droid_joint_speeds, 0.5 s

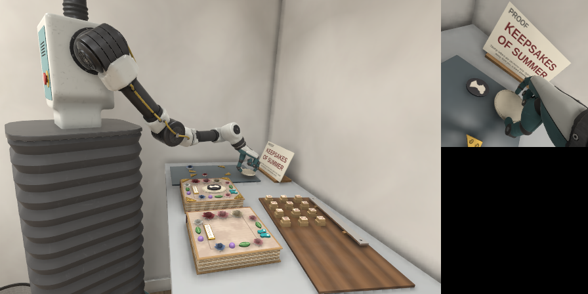R joints 37 -9 49 -31 -57 42, 640 -185 37, 0 0 -100, 88 -47 0, 39, tips 15 10 116, 16 83 117, 7 44 63, -10 42 57, -22 41 51. Torso joints 462. Base. Camera -196 -875 398, 66 71 -23, 74 -67 5

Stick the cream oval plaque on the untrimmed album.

[-0.23, 0.16, 0.67, 0.09, -0.47, 0.00, 0.75, 0.000, 0.000, 0.000, 0.000, 0.000, 0.000, 0.000, 0.000, 0.000, -0.002, 0.001, -0.001, 0.000, 0.000, 0.000, 0.000, 0.000, 0.000, 0.000]
